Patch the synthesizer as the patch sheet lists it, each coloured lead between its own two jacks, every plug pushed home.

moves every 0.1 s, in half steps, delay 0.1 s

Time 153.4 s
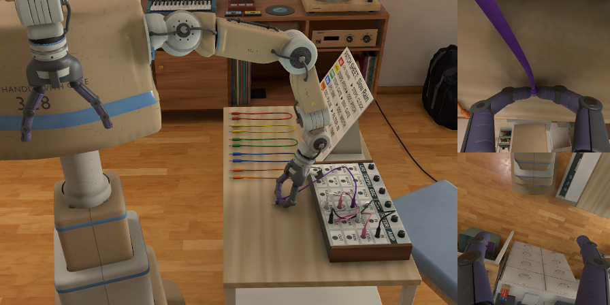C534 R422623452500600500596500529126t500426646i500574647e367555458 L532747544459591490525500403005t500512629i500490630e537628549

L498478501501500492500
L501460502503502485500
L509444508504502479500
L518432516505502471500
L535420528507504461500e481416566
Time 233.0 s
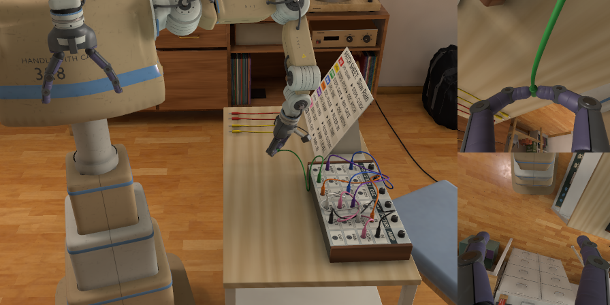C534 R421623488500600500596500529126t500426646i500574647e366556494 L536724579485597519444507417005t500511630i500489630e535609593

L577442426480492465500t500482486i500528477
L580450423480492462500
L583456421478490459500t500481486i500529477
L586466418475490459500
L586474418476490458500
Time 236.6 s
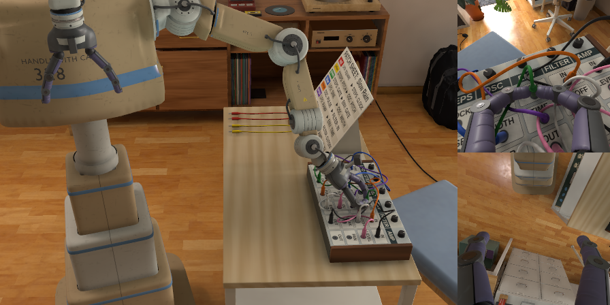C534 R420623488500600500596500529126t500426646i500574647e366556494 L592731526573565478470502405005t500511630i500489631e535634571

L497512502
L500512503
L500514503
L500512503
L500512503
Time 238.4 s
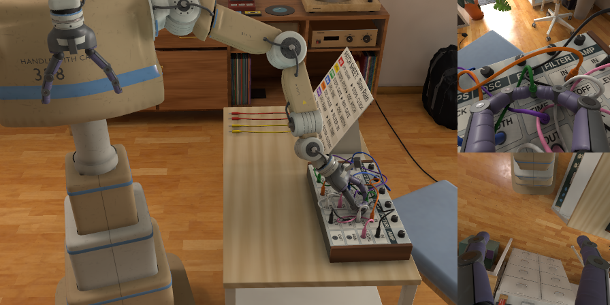C534 R421623488500600500596500529126t500426646i500574647e366556494 L592733526572566479470502405005t500511630i500489631e534636570

Lt500507500i500494500
L498496501500500500500t500507501i500492501
Lt500505501i500493501
Li500495501
hold
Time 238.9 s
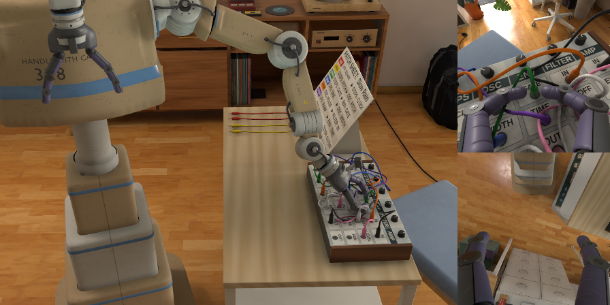C534 R421623488500600500596500529126t500426646i500574647e366556494 L593733526572566479470502405021t500519630i500482630e534636570

hold
L498476501500500503500t500505500i500495500
L498454501t500517500i500481501
L498438501501498504500t500517501i500479500
L497432502501498507500t500510501i500489501
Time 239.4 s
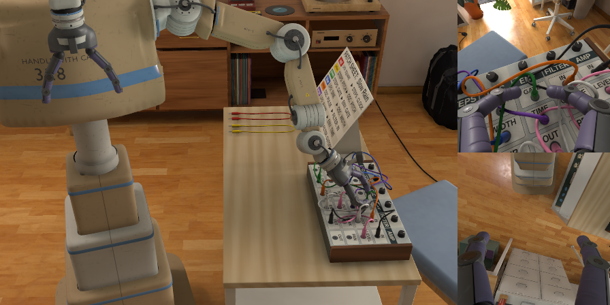C534 R421623488500600500596500529126t500426646i500574647e365556494 L593725526571567479471501404048t500533631i500468632e536629574

L488430507502498512500t500501501i500499500
L476434514503498516500
L448446531503496523500
L419458549505494532500
L398468561506492539500
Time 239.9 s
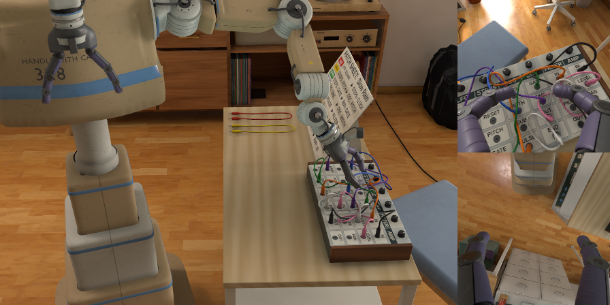C534 R421623488500600500596500529126t500426646i500574647e366556494 L582711532558580483473498404051t500534631i500466632e537614586

L392474566507492541500
L389478569505492542500
L389482569505492542500
L389488569507492543500e481472543
L389494569507492543500
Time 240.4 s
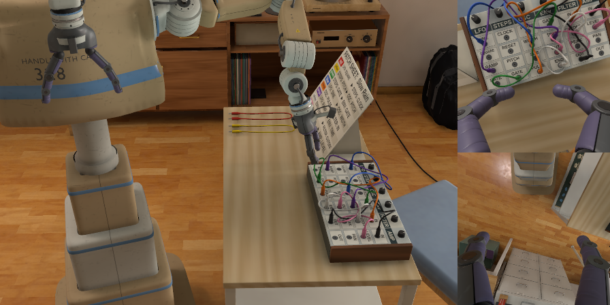C534 R420623488500600500596500529126t500426646i500574647e366556494 L552706550526596490481495402051t500534631i500466632e532603600

L389504569508490545500
L390516567509490547500t500494499i500507499
L393538565508492548500t500488499i500513499
L401556562506492549500
L412572560506490549500t500493499i500512499
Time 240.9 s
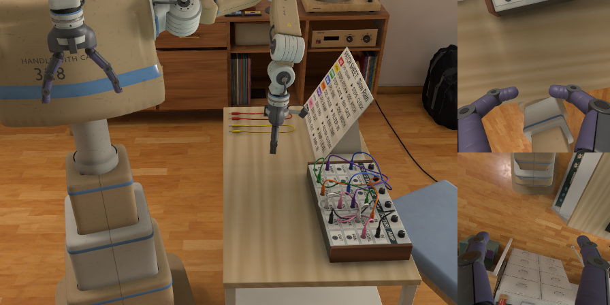C534 R420623488500600500596500529126t500426646i500574647e366556494 L523714567486599497491495400031t500524631i500476631e530600603

L423582564506490549500t500496500i500505500
L434574581505492542500t500498500i500505500
L448556598503494533500t500499500
L462536615503496523500t500498500i500502500
L473520627503498516500t500500499i500502499
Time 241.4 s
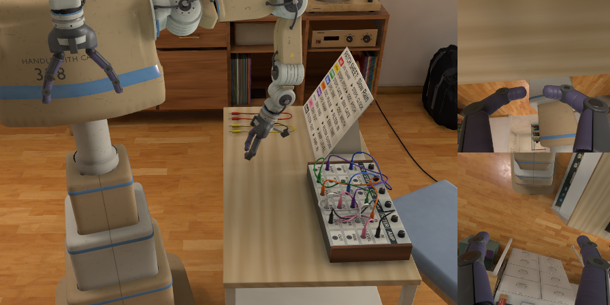C534 R421623488500600500596500529126t500426646i500574647e365556494 L506731591452588499499498400020t500520630i500483631e535612595

L480512629501498514500t500495497i500508496
L483508626502496512500t500498499i500503499
L485506609502498509500t500495498i500507497e491556505
L486504588501498507500t500500501i500496502
L488500574499498506500i500495502
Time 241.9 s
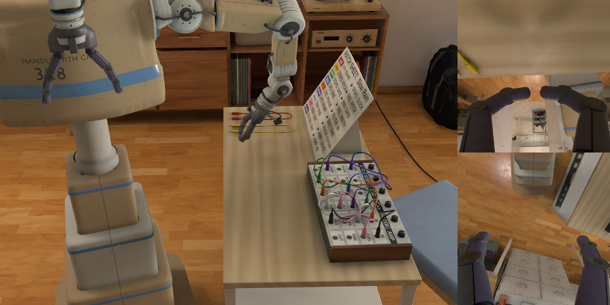C534 R421623488500600500596500529126t500426646i500574647e366556494 L502734621442582499502500400010t500515628i500489628e533625594

L491498546t500502502
L493498521500500500500t500501501
L496498508
hold
hold
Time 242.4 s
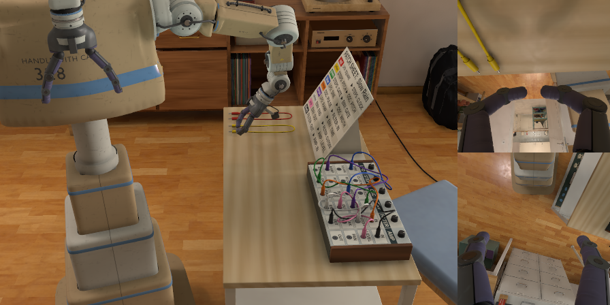C534 R420623488500600500596500529126t500426646i500574647e366556494 L501734628441581499502500400017t500517630i500483630e531629596

hold
hold
L499498498
hold
hold
L498498501
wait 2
B496501500
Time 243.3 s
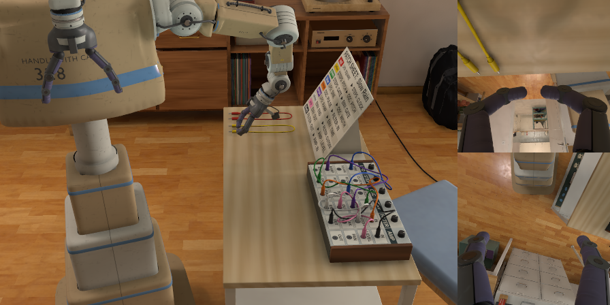C534 R420623488500600500596500529126t500426646i500574647e366556494 L501734627441581499502500400017t500517630i500483630e531629596

B484504500
B470508500
B462510500
B464510500
B476506500
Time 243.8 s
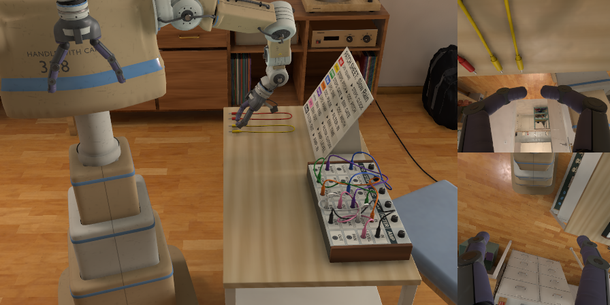C534 R420623505500600499596500529126t500426646i500574647e365555509 L500735644441581498502499400017t500517630i500483630e531630612

hold
hold
hold
hold
L498500507500500500500
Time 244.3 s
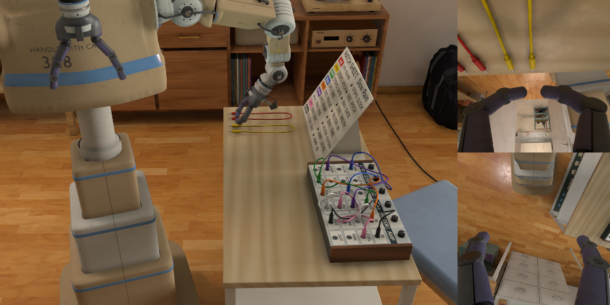C534 R420623505500600501596500529126t500426646i500574647e365556511 L500734644441581499502500400017t500517630i500483630e531629614

hold
hold
hold
hold
hold
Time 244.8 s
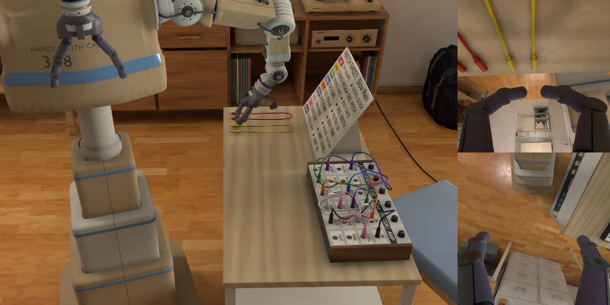C534 R420623506500600500596500529126t500426646i500574647e365556511 L500734645441581499502500400017t500517630i500483630e531629614

L497514500499500506500
L496534498500500513500
L494546499499502518500
L493548498499502518500
L494536492500500513500
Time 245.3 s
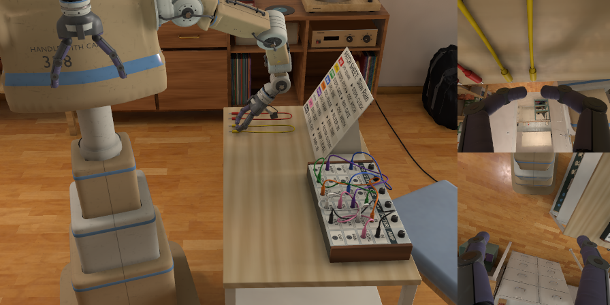C534 R420623506500600500596500529126t500426646i500574647e365556511 L500744644432573499501500400017t500517630i500483630e523644617

L498520488501500507500
L500512487
L500508487
L498504491
hold
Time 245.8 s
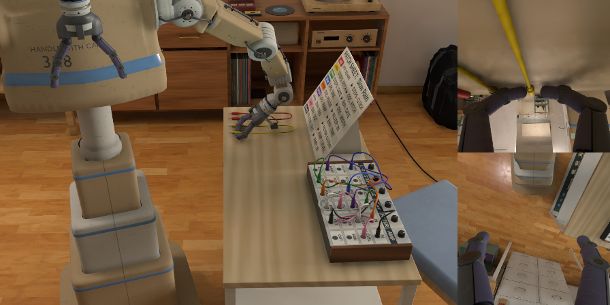C534 R420623506500600500596500529126t500426646i500574647e365556511 L500748641429570499501500400017t500516629i500483630e519649617

L499500498
Lt500495501i500505501
hold
Li500505500
Lt500497500i500505500
Lt500497500i500502500
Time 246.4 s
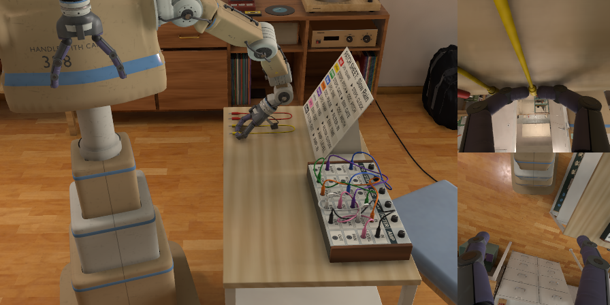C534 R420623506500600500596500529126t500426646i500574647e365556512 L500748641429571499501500400008t500512630i500487630e519649617

Lt500499499i500505498
Lt500492494i500515490
Lt500486489i500525481
Lt500484488i500526480
Lt500483488i500527480
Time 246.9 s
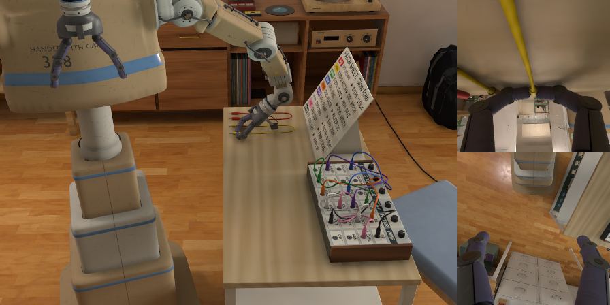C534 R420623506500600500596500529126t500426646i500574647e365556512 L500748641429571499501500400006t500511629i500489629e519649617

hold
hold
Li500527479
L497498500500500497500
L496484498500500490500
L498466491502498483500
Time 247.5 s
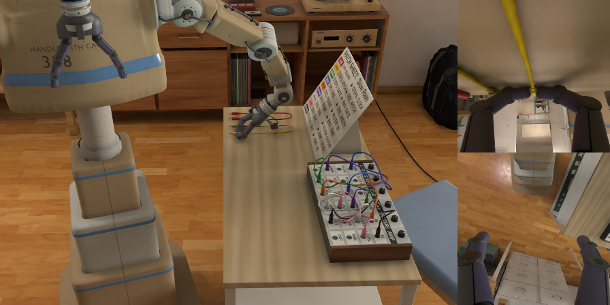C534 R420623506500600500596500529126t500426646i500574647e365556512 L500748641430572499501500400005t500511629i500489630e522646616

L504456466502496478500t500484489i500525482
L504456435504494473500t500487491i500521485e555394469
L502464403504496476500t500489493i500519488e537394488
L502472381503498482500
L507478371503498482500
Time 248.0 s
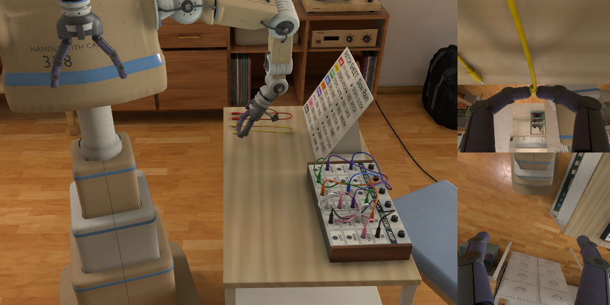C534 R420623506500600500596500529126t500426646i500574647e365556511 L502739624447585499505502400005t500511629i500489630e534621609

L510480369504498479500t500492495i500514492
L510482369504498479500i500513492
L509482370504498479500
L510482369504498479500
L511482373502498480500
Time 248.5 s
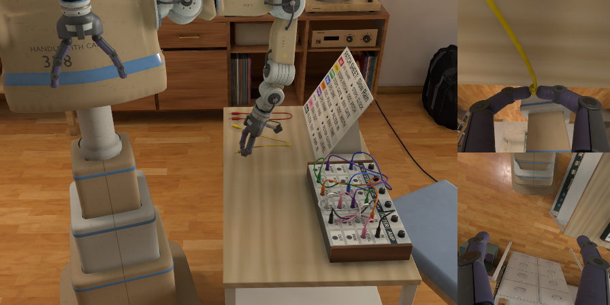C534 R420623506500600500596500529126t500426646i500574647e365556511 L506735589465594501508504400005t500511630i500489630e536617606

L510482369504498479500t500491494i500515490
L511484373504498479500i500515491
L518480375503496475500t500490493i500516489
L529472382505496468500t500488492i500519487
L555460415507496461500t500486491i500521485e496514418
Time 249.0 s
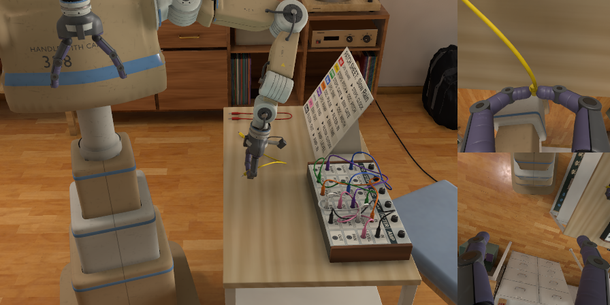C534 R420623506500600500596500529126t500426646i500574647e365556511 L511730553485599503512505401005t500511629i500489630e536627588

L581450451508494453500t500485489i500524482e500492439
L597444497507494448500t500483487i500526479e502482470
L602444534508494450500t500482487i500527478e504474492
L606448549508494450500t500481486i500528477e505468496
L608456549508494450500e505468493
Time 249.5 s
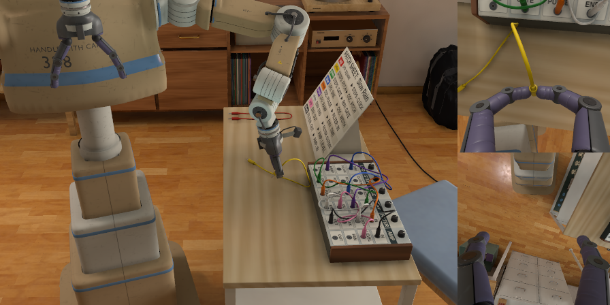C534 R420623506500600500596500529126t500426646i500574647e365556512 L536717548528596509519504402005t500511630i500489630e537621581

L615468541508492450500e502484490
L619482530510492451500e497504480
L610498522508494455500e495516478
L591512517507496464500e492524473
L560534514506498475500e489532470
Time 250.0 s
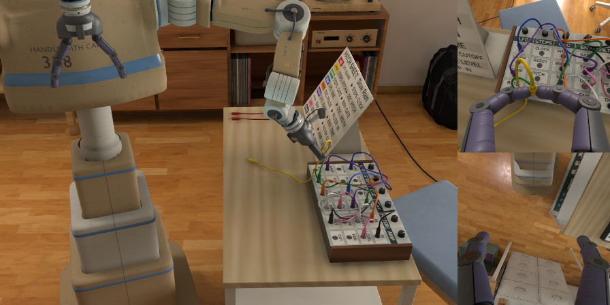C534 R420623506500600500596500529126t500426646i500574647e365556512 L568711555563575517526500403005t500511630i500489630e536621577

L530552509503500485500e487536467
L509550508e487532474
L498538507e492524486
L497522505
Lt500484489i500526481
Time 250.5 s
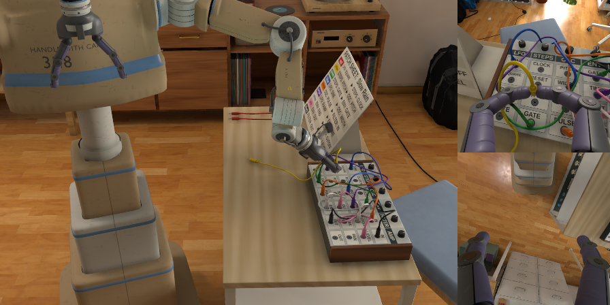C534 R420623506500600500596500529126t500426646i500574647e365556512 L574723556570568519526500404005t500511630i500489630e534628571

Lt500487491i500521486
Lt500491494i500516490
Li500515491
hold
L497496502
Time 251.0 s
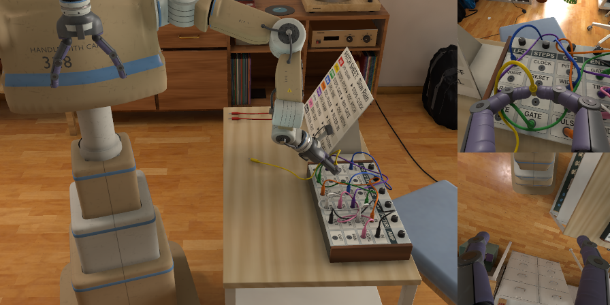C534 R420623506500600500596500529126t500426646i500574647e365556512 L574723556570569519526500403005t500511630i500489631e534628571

L495494504
hold
hold
hold
hold
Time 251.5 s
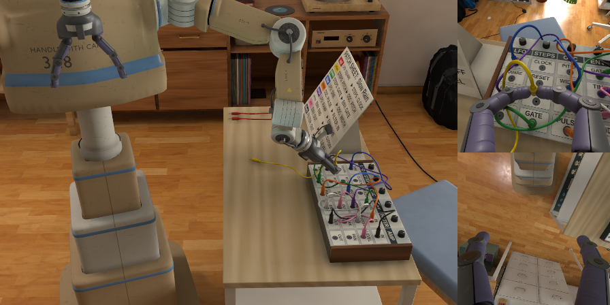C534 R420623506500600500596500529126t500426646i500574647e365556512 L574723557570569519526500403005t500511630i500489631e534628572

L492508496501498502500
L487520493502498503500
L488524494
L493520498
L496514501
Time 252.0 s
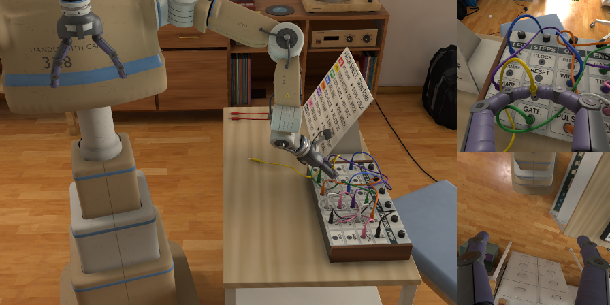C534 R420623506500600500596500529126t500426646i500574647e365556512 L573728555569569520527501404005t500511630i500489631e532632568

L496510501
L497508500t500490494i500517490
L498506501t500488492i500520487
Lt500486491i500522485
Lt500484489i500525482
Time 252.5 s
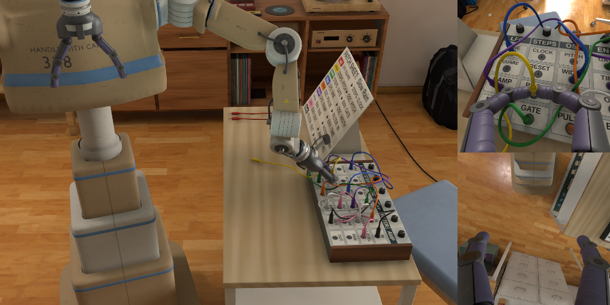C534 R420623506500600500596500529126t500426646i500574647e365556512 L573730555569570520527501404005t500511630i500489631e531633567

Lt500483487i500527479
Lt500481486i500529477
hold
L496502501
L496506501
L497510502
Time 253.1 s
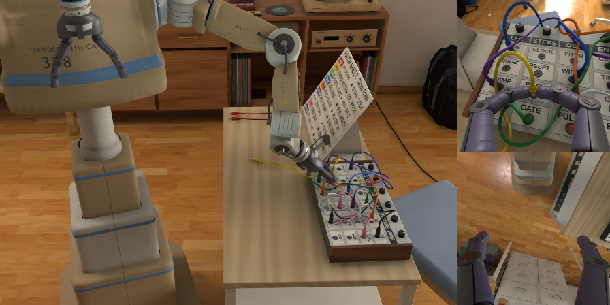C534 R420623506500600500596500529126t500426646i500574647e365556512 L573731555569570520527501404005t500510630i500489631e531634567

L497510502
L497510502501502502500
L498510501
L498510501
L498512501
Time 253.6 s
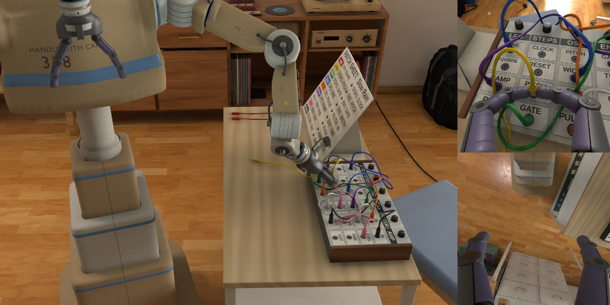C534 R419623506500600500596500529126t500426646i500574647e365556512 L573732555568570520527501404005t500510630i500489631e531634567

L498514501
L498516501
L498518501
L500514503
L500514503
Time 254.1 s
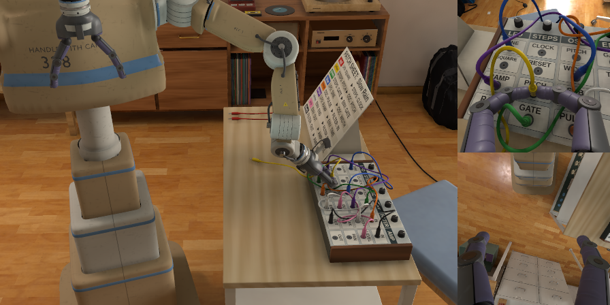C534 R419623506500600500596500529126t500426646i500574647e365556512 L573734555568570520527501404005t500510629i500488630e530635567

hold
hold
L498506501
L498498501t500486490i500524483
L500496503t500497497i500509494
Lt500505500i500497499
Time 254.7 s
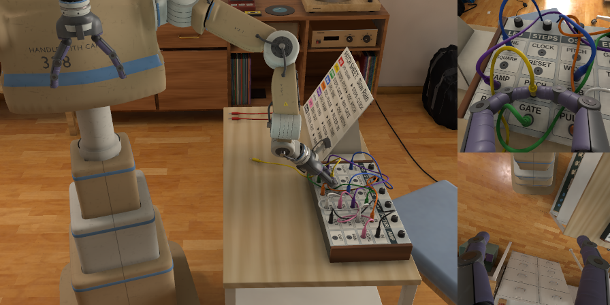C534 R420623506500600500596500529126t500426646i500574647e365556512 L573734555568571520527502404005t500511629i500489630e531635567

Lt500507501i500494500
Lt500507501i500493501
Lt500505501i500494501
Lt500503501i500498501
hold
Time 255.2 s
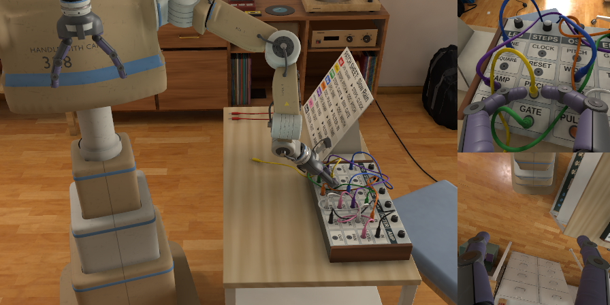C534 R420623506500600500596500529126t500426646i500574647e365556512 L573733555568570520527502404019t500518630i500482630e531635567

L496496501t500505500i500497500
L496480501t500517500i500485500
L497460500501502502500t500521500i500485501
L498442501501504504500t500519500
L498432504502504506500t500509500
